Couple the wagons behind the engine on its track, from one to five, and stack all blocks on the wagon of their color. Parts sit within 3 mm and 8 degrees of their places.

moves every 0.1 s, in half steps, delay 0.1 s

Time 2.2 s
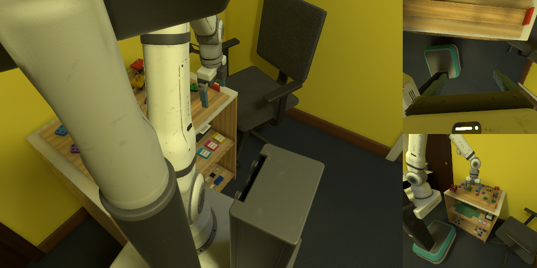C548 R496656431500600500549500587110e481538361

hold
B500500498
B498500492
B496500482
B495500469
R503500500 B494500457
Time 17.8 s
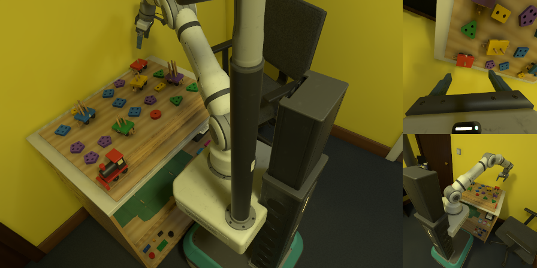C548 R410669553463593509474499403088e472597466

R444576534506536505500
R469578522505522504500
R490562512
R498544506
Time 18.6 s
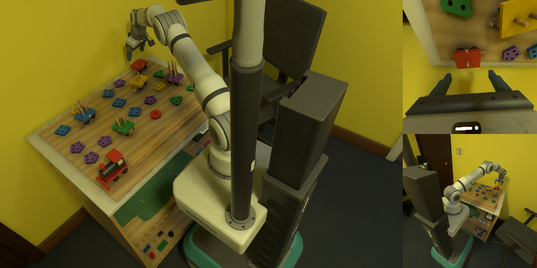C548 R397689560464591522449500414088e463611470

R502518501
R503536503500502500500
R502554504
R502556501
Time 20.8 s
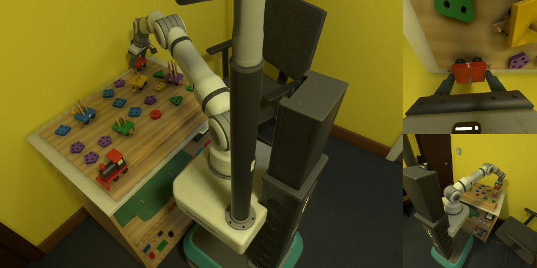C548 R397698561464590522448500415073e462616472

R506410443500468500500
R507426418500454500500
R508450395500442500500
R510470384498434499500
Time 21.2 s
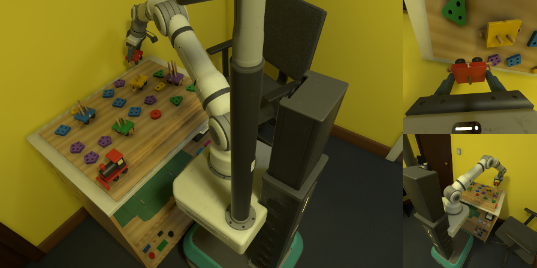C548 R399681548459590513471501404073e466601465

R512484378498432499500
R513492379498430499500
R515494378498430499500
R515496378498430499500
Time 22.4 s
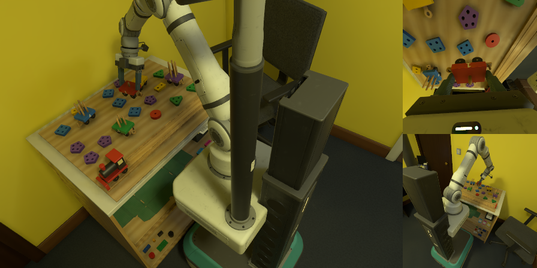C548 R409676474483591461592501461073e469573438

R520494384500430500500
R521496386500432500500
R521496386500432500500
R520494387498432499500
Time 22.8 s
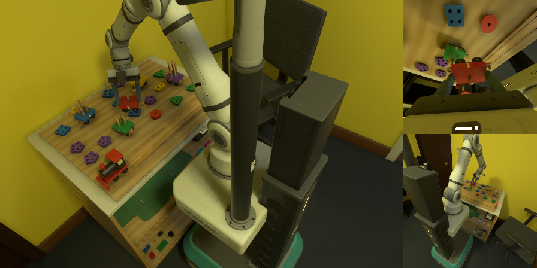C548 R413675450503591458600501509073e468568427

R519498389498432499500
R519506389500432500500
R516522395500434500500
R516540405500440500500
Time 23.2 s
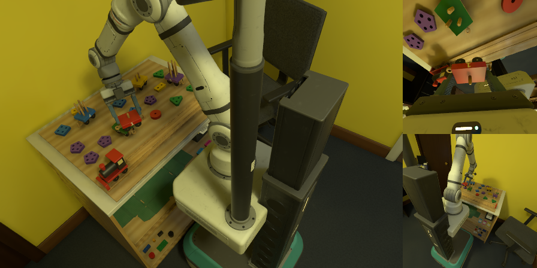C548 R418676427523591465583500555073e467564415

R512560425498454499500
R508574452500470500500
R503572477500486500500
R502554491
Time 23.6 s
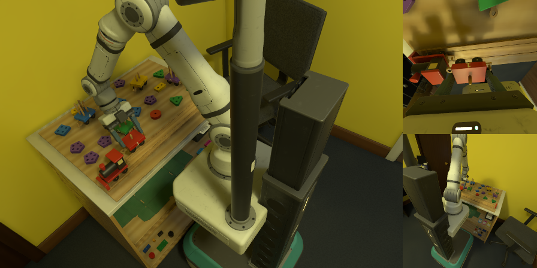C548 R420689414533591474563500577073e460566408

R501528498
R500510500
hold
hold
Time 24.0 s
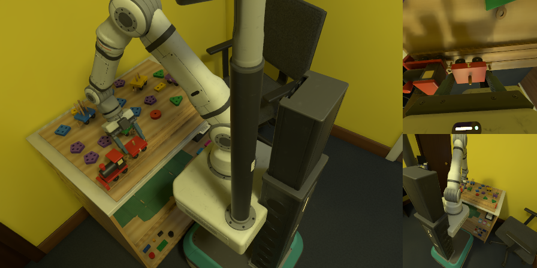C548 R420695413533591473563500577073e455569409

hold
R502506501500498500500
R500514503
R500518500
R500518500
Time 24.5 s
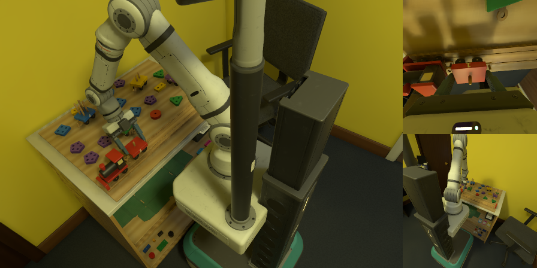C548 R420697413533591474563500578073e454569410

R501518498
R500518500
R500512500
hold
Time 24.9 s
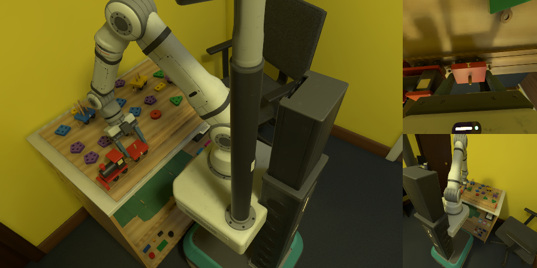C548 R420700413533591474563500578073e452571410

R500500500
hold
R500500500500500500515
hold
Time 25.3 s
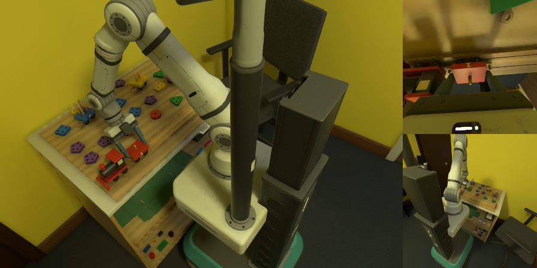C548 R420701413533591474563500578073e451572411

hold
hold
R500496500
R500474503
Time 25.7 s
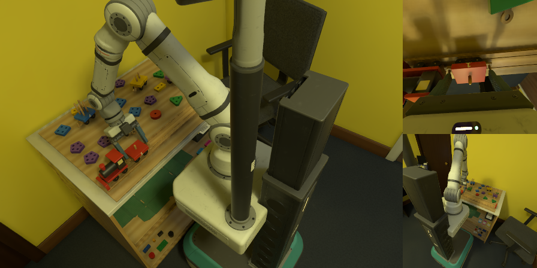C548 R420701413533591474563500578088e451572411

R500450510
R497434536502498504500
R491432565505494507500
R488448591506492508500
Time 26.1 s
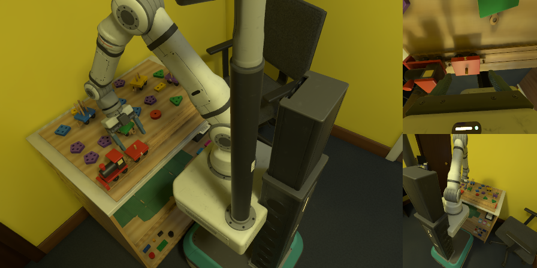C548 R419690418531592475562500579088e457568410

R487468605506490508500
R486484612508490509500
R486492612508490509500
R486496612507490511500
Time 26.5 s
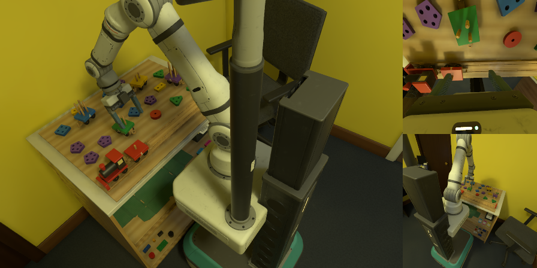C548 R416684440527594481556500583088e461567416

R486498612507490511500
R485498614508490512500
R484498611508490512500
R483498613508490512500
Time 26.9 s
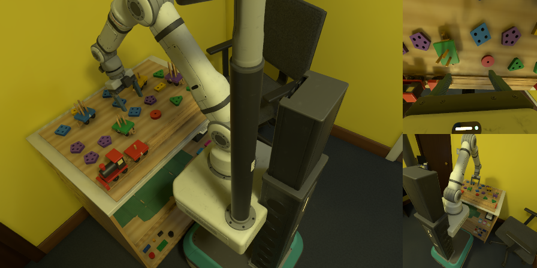C548 R413683463520597487550501586088e461570425

R485500614507490511500
R486498612507490511500
R486498612507490511500
R484498611508490512500
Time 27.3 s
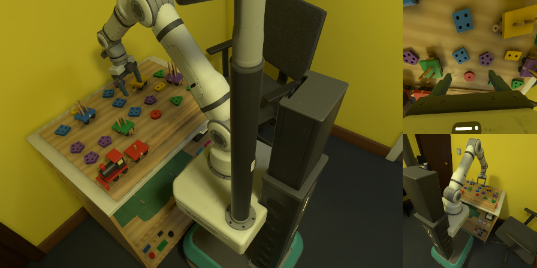C548 R410683486514599492544501590088e459576435

R484500611508490512500
R484502611506490512500
R484506608506490512500
R486516600507492511500
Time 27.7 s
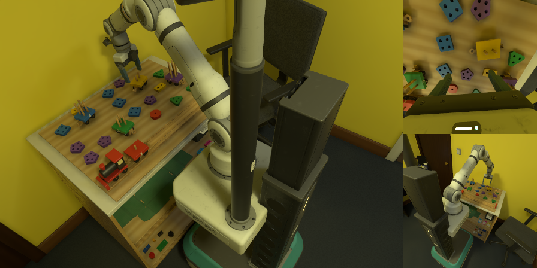C548 R406683509506600497537501593088e458585446

R487522582505494509500
R491526552503496505500
R496526527502498504500
hold
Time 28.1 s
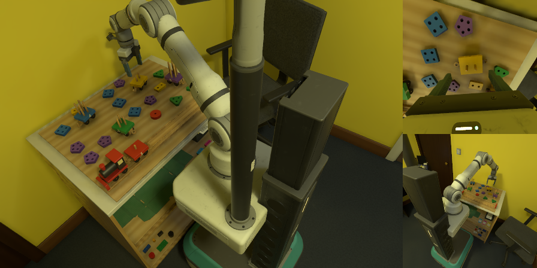C548 R404688524501600499534500594088e457595456

R499506502
R501500498
R501500498
R500502500
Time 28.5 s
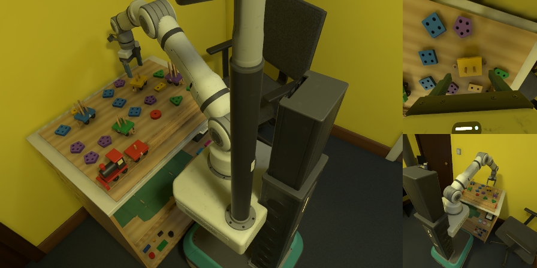C548 R404689525500600500533500594088e457597457

R500520500
R500540500
R500556500501498498500
R500560500
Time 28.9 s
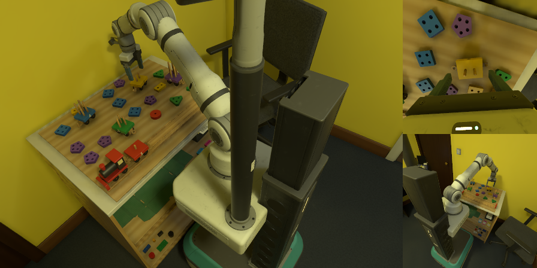C548 R404694525500600500533500594088e456598457

R500550497
R501532498
R501514498
hold
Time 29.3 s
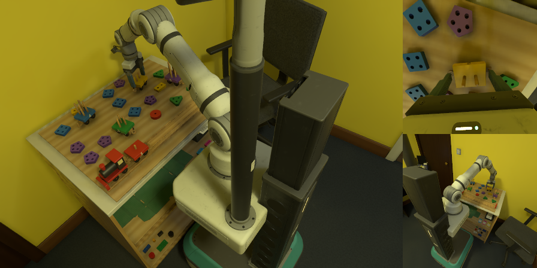C548 R404704524500600500533500595088e454603459

hold
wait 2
R500500500500500500460
R500500500500500500460
R500500500500500500460
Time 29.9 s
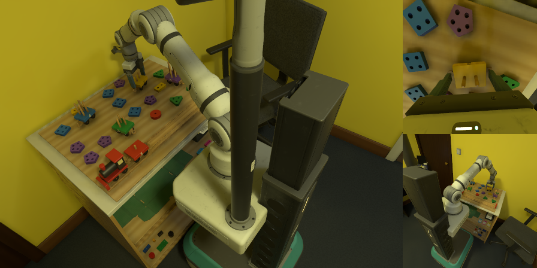C548 R404704524500600500533500595088e454603459

R500500500500500500460
R500500500500500500460
R500500500500500500490
R501496498500500500490
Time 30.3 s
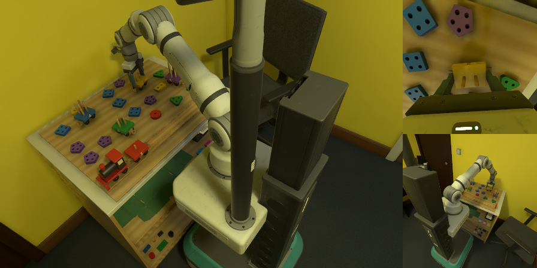C548 R404704524500600500533500595073e454603459

R504480488500502500490
R510464469500504500500
R521460437500506500500
R531470412500510500500
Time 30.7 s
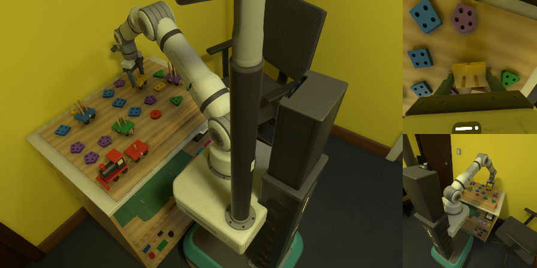C548 R405699520500600500534499594073e455599457

R536480395499512502500
R538486394497512500500
R536490393498510499500
R536492393498510499500
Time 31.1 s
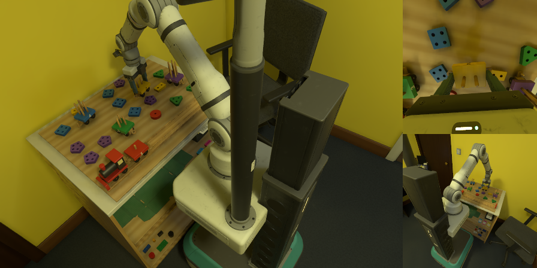C548 R413696499500600500542500591073e461583445

R538494394500512500500
R538494394500512500500
R536494393498512499500
R536494393498512499500
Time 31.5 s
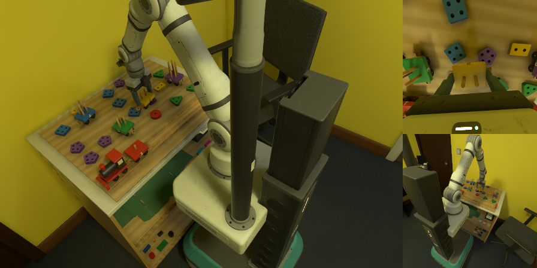C548 R420695477500600501549499587073e466571433

R538494394497512500500
R538494394499510502500
R538494394500510500500
R536496395498512499500
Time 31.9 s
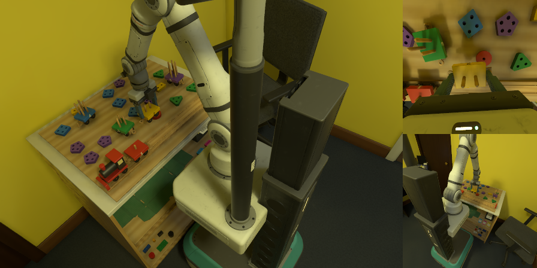C548 R428694455499600500556500583073e472563421

R533500403498512499500
R529504417497508500500
R520508441499506502500
R512510463
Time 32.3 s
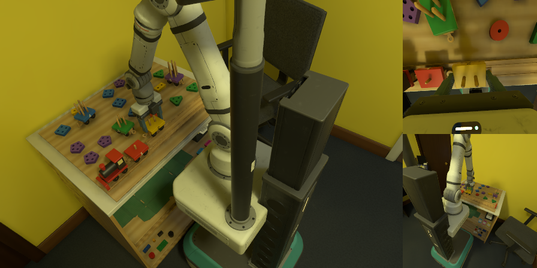C548 R435694437500600500562500579073e477558410

R505508484
hold
hold
hold
R500506500
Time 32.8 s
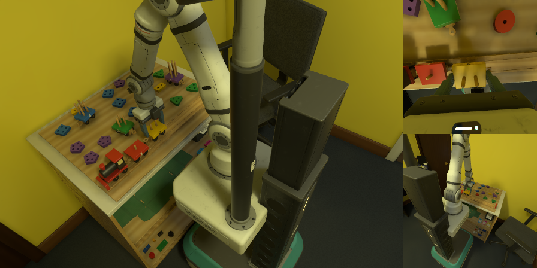C548 R436696434499600500563501578073e478558409

R500514500501500498500
R502518501
R500518500
R500520500
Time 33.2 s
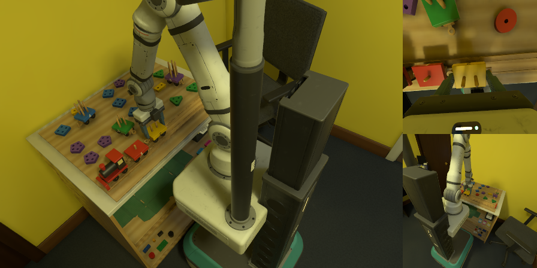C548 R436698434500600500563500578073e475559410

R500520500
R500512500
hold
hold
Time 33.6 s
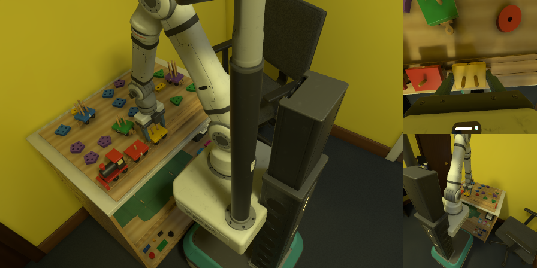C548 R436702434500600500563500578073e472560412

R500500500500500500511
hold
hold
hold
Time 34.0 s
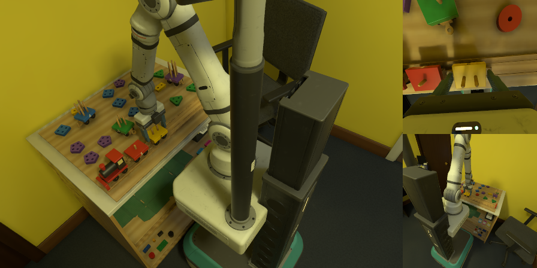C548 R436702434500600500563500578084e472560412

R500496500
R499476502
R493450505
R473430511500496500500
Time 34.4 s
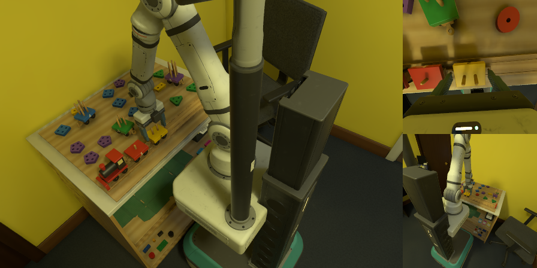C548 R436699434500600500563500578084e474560411

R450426521500492500500
R425442532500488500500
R410462538500486500500
R402482541498486499500
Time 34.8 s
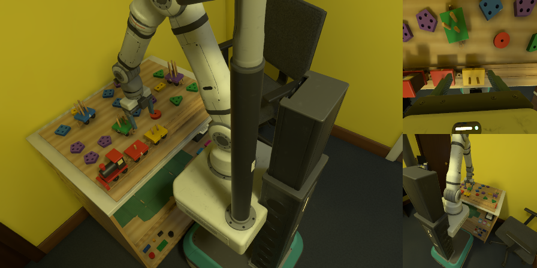C548 R424685439500600500558500582084e479557407

R402492541500484500500
R410498538499486502500
R422502532500488503500
R445508523502492501500
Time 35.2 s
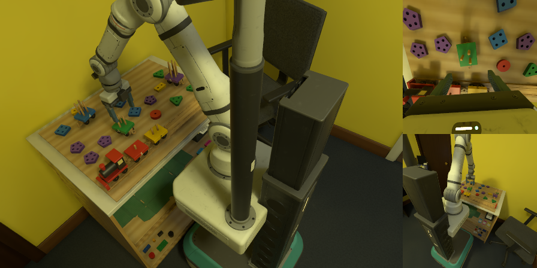C548 R405684446500600499549500587084e467563413

R469512513
R488508506500498500500
R496504502
hold
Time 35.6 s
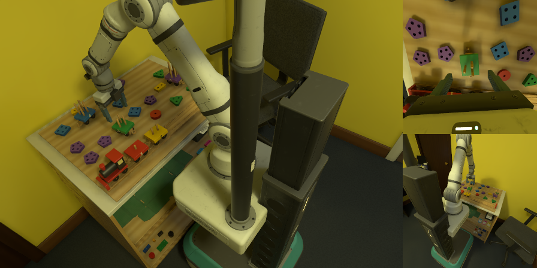C548 R399686449501600500546500589084e461567416

hold
R500524500500500503490
R500552500
R500574500
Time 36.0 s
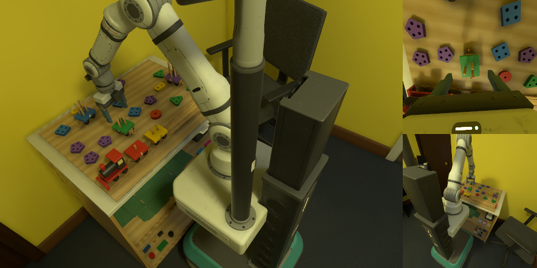C548 R399689449499600500546500589084e460567416

R501578498
R501564498
R500542500
R500518500
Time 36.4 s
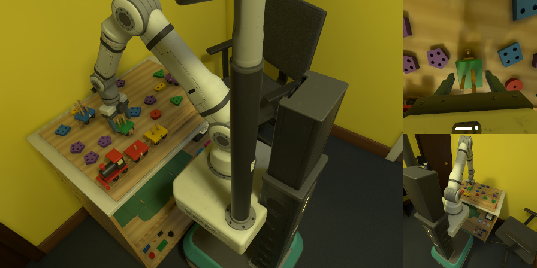C548 R399703449500600500546500589074e453573420

hold
hold
hold
R500500500500500500460
R500500500500500500460
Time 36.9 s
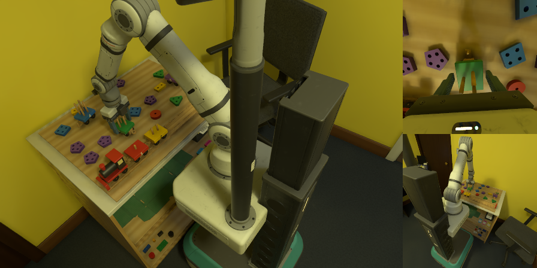C548 R399704449499600500546500589074e452575421

R500500500500500500460
R500500500500500500460
R500500500500500500490
R500500500500500500490
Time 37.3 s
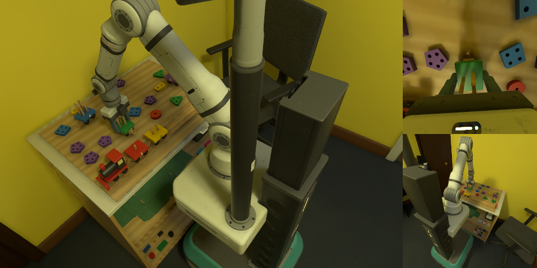C548 R399704449499600500546500589059e451575421

R503496500500502500490
R514478501500514500500
R529458503500528500500
R553446505500548500500
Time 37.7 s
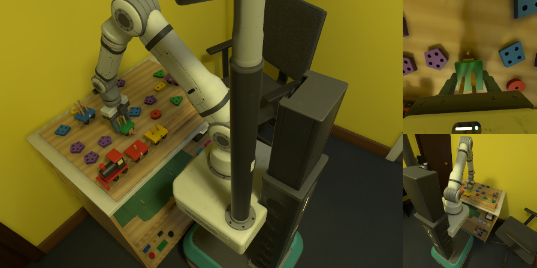C548 R400703449499600500549500587059e453574420

R570446506500566500500
R580450506498574499500
R580452506498576499500
R580454506500576497500
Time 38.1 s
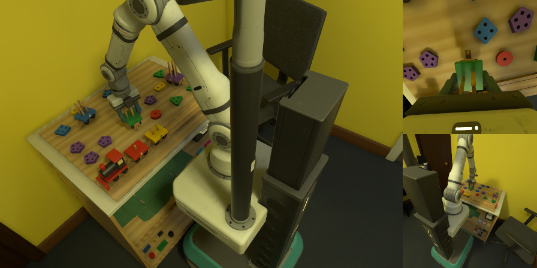C548 R413692450499600500581501559059e466565417

R582456507501576498500
R582458507500576500500
R580462506500576500500
R580470506498576499500
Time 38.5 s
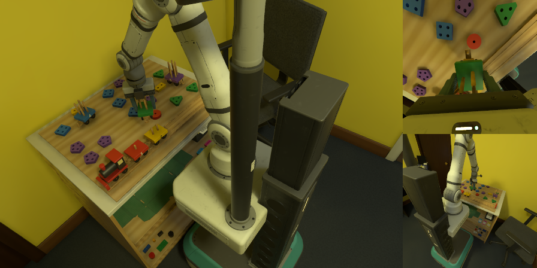C548 R429683452499600500600501508059e480558412

R580480506498576499500
R577504506500574500500
R572530507501568498500
R549562504501546498500
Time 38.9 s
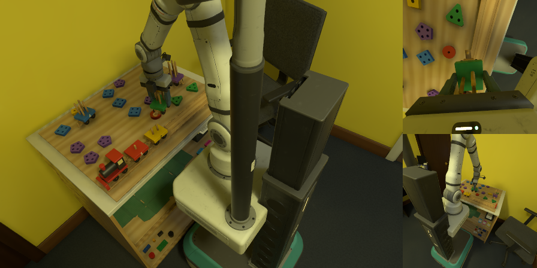C548 R446680453499600500590501456059e491554407

R524578502500522500500
R506568499500506500500
R500544500
R500520500500500500500
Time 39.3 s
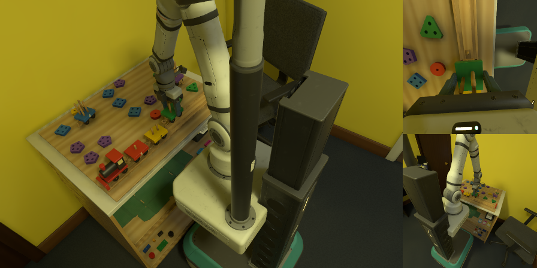C548 R452694454500600500578500437059e486557415

hold
hold
hold
hold
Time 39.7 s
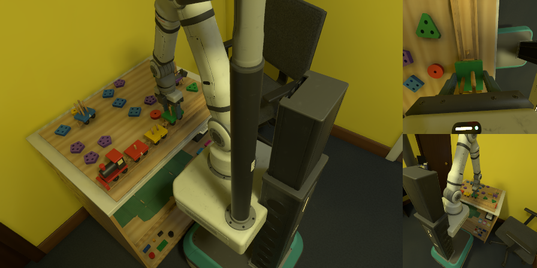C548 R452696454500600500578500437059e484558418

R500506500
R500514500
R500518500
R500518500
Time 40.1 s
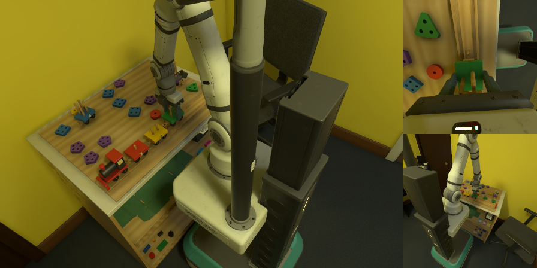C548 R452698454500600500578500437059e483559419

R501518498
R501518498
R500512500
hold
